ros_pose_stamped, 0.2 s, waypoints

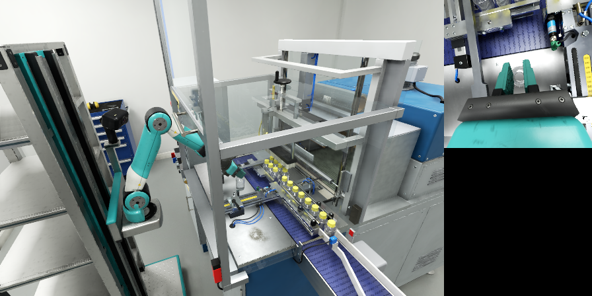R 736 -77 98, 70 0 -72, 0 -100 0, 21. Camera 378 -972 753, 25 85 -46, 94 -32 -7
pose: {position: {x: 0.7361, y: -0.0769, z: 0.0979}, orientation: {x: 0.926, y: -0.001, z: 0.377, w: 0.001}}
gripper: {position: 0.0205}

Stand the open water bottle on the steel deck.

pose: {position: {x: 0.7363, y: -0.0767, z: 0.0940}, orientation: {x: 0.926, y: -0.001, z: 0.376, w: 0.001}}
gripper: {position: 0.0180}
